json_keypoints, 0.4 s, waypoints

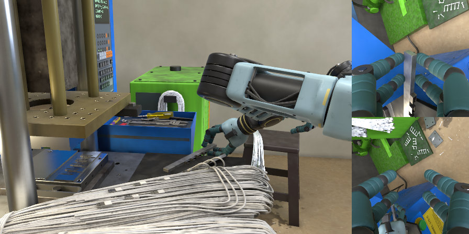R 477 -148 72, 66 12 -74, -73 -13 -67, 38, tips 19 -27 132, 19 27 131, -19 27 131, -19 -27 131. L 594 92 7, 74 24 -63, -60 -19 -78, 14, tips 19 14 131, 19 -16 131, -19 -16 131, -19 14 131. Camera -119 763 376, 77 -58 -27, -60 -80 0
{"right": {"points": [398.1, -162.1, 160.8, 498.4, -144.1, 91.1, 456.0, -151.5, 52.3], "thumb": [18.6, -27.1, 131.6], "index": [18.6, 27.1, 131.3], "middle": [-18.6, 27.1, 131.3], "ring": [-18.6, -27.1, 131.3]}, "left": {"points": [505.1, 63.1, 82.8, 583.5, 88.8, -6.0, 603.9, 95.4, 20.3], "thumb": [18.5, 13.9, 131.1], "index": [18.6, -16.2, 130.6], "middle": [-18.6, -15.9, 131.4], "ring": [-18.6, 14.4, 131.1]}}

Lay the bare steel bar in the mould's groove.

{"right": {"points": [398.3, -162.4, 160.8, 498.5, -144.2, 91.0, 456.0, -151.8, 52.2], "thumb": [18.6, -27.2, 131.6], "index": [18.6, 27.3, 131.5], "middle": [-18.6, 27.4, 131.5], "ring": [-18.6, -27.4, 131.5]}, "left": {"points": [505.1, 63.1, 82.5, 587.7, 90.1, -0.9, 599.7, 94.0, 14.6], "thumb": [18.5, -1.9, 123.6], "index": [18.6, 7.4, 119.2], "middle": [-18.6, 9.4, 118.5], "ring": [-18.6, -9.5, 119.4]}}
